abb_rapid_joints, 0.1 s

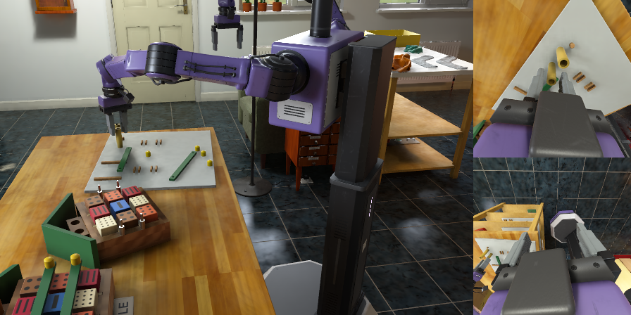R joints 144 36 41 88 100 101 -142, 529 -244 278, 0 0 -100, -62 -79 0, 94. L joints 103 36 60 64 -44 -89 27, 628 293 72, 0 0 -100, -39 -92 0, 33. Torso joints 739. Base. Camera -406 1239 596, 47 -78 -42, -86 -52 0
T_ROB_R: MoveAbsJ [144.3,35.9,41.4,88.2,100.4,101.3,-141.9], vmax, fine, tool0;
T_ROB_R: g_MoveTo 94.0;
T_ROB_L: MoveAbsJ [103.2,35.9,60.0,64.5,-44.1,-89.3,26.5], vmax, fine, tool0;
T_ROB_L: g_MoveTo 33.2;
Set_torso [738.8];
Set_base [0.0,0.0,0.0];

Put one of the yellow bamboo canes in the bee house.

T_ROB_L: MoveAbsJ [102.8,36.0,59.8,64.6,-44.5,-88.6,26.2], vmax, fine, tool0;
